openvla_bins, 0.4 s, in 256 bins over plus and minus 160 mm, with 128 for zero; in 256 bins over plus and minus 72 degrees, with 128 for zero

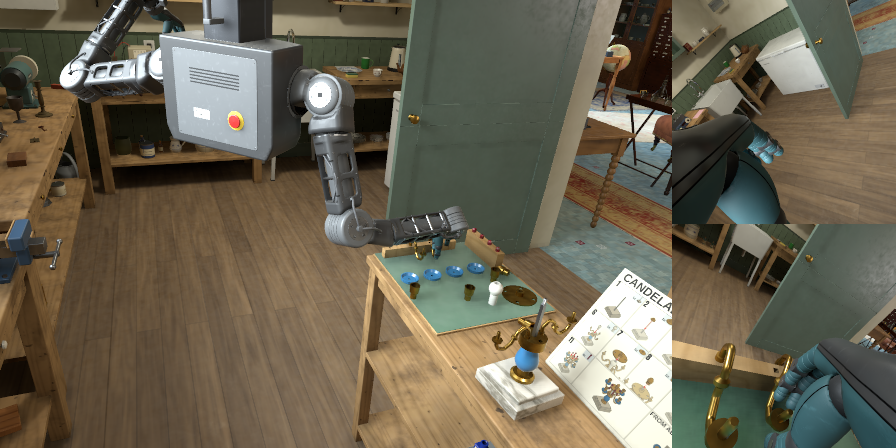R 332 89 1647, -6 81 59, 18 -57 80, 32, tips 15 24 124, 24 71 125, 6 71 125, -10 40 66. L -559 -607 1732, -6 89 46, -44 39 -81, 96, tips 15 12 123, 21 -106 124, 4 -106 125, -13 -107 122. Base. Camera 861, 6 -89 -46

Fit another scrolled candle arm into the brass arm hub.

129 127 128 128 128 128 64 128 132 128 128 125 128 128 124 128 128 128 128 128 128 128 128 128 128 255 128 128 128 128 128 128 128 128 128 128 128 128 128 128 128
